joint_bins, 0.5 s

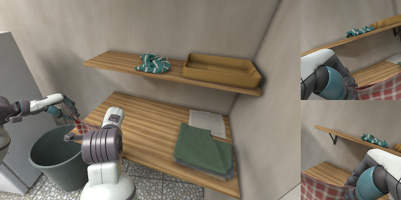R joints 31 17 -8 139 22 -80 24, 606 -107 1061, 36 34 -87, 91 9 41, 0, tips 21 47 154, 31 65 156, 6 64 156. L joints 30 16 -8 139 22 -79 24, 607 102 1061, 37 -36 -86, -90 8 -42, 0, tips 23 -47 155, 31 -64 155, 6 -61 154. Torso joints 502. Base. Camera 246 -393 1504, 78 26 -57, 33 -94 2

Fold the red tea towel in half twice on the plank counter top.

127 128 128 128 128 129 128 0 128 128 128 128 128 128 128 128 128 128 128 128 128 128 128 128 0 128 128 128 128 128 128 128 128 128 128 128 128 128
